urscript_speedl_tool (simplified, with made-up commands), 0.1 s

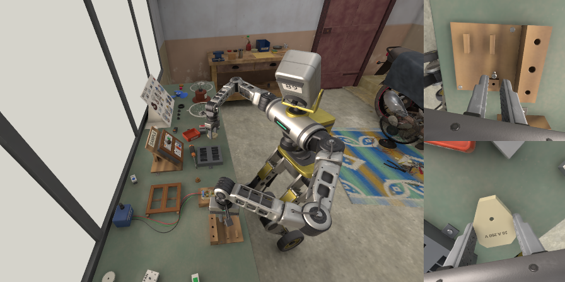R -27 763 998, 0 100 0, 49 0 87, 50. L 19 753 408, 0 100 0, -99 0 11, 18. Base. Camera 808, -3 63 77, 100 5 0

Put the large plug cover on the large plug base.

right: speedl(in_tool([-0.044, -0.079, -0.130, 0.01, 0.02, 0.44]), a=5)
right: rq_move(161)
left: speedl(in_tool([0.000, 0.000, 0.000, 0.00, 0.00, 0.00]), a=5)
left: rq_move(213)
set_base([0.000, 0.000, 0.00])
